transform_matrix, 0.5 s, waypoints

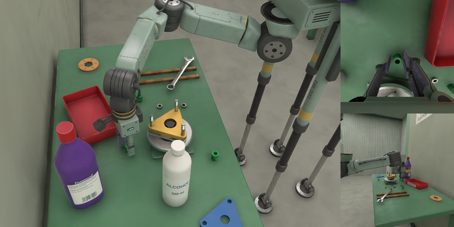R 764 157 27, 0 0 -100, 13 -99 0, 32. Base. Camera 847 765 816, -22 -64 -73, -95 31 2
matrix: 0.991 0.133 0.000 0.764 0.133 -0.991 0.000 0.157 0.000 0.000 -1.000 0.027; gripper: 0.032
base: 0.000 0.000 0.000

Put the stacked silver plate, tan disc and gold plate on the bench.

matrix: 0.987 0.163 0.000 0.762 0.163 -0.987 0.000 0.157 0.000 0.000 -1.000 0.082; gripper: 0.098
